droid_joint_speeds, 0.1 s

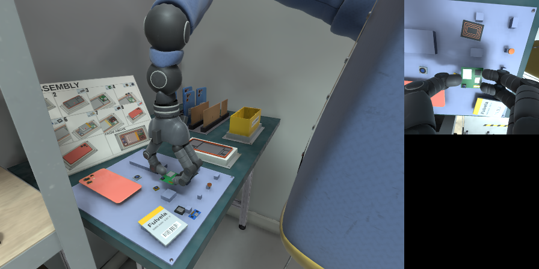R joints 116 0 -115 126 -55 8 19, 464 138 46, -1 0 -100, -97 -24 1, 36, tips 0 -30 158, 15 29 160, -15 29 160. Torso joints 695. Camera 96 413 366, 63 -67 -39, -73 -68 1

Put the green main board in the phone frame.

[0.04, 0.39, -0.19, 0.07, 0.02, -0.01, -0.38, 0.78, 0.000, 0.000, 0.000, 0.000, 0.000, 0.000, 0.000, 0.000, 0.000, -0.003]
